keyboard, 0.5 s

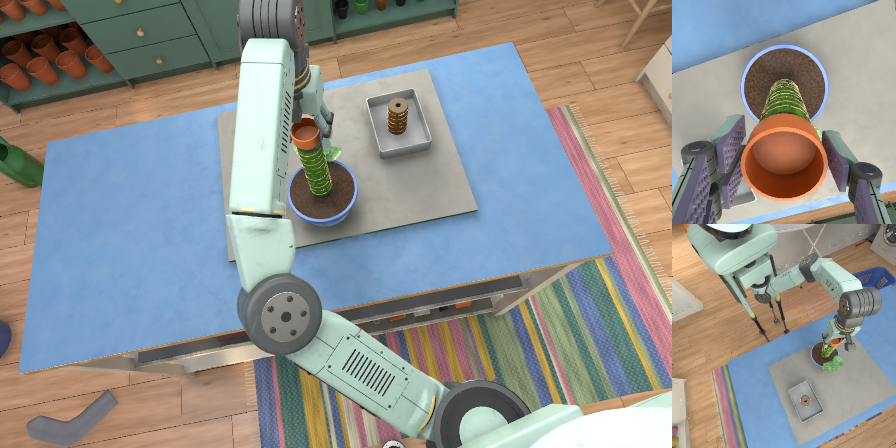R -115 606 429, 0 100 0, -99 0 14, 61. Base. Camera 899, -9 92 38, 99 10 0

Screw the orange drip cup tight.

> f1 q64
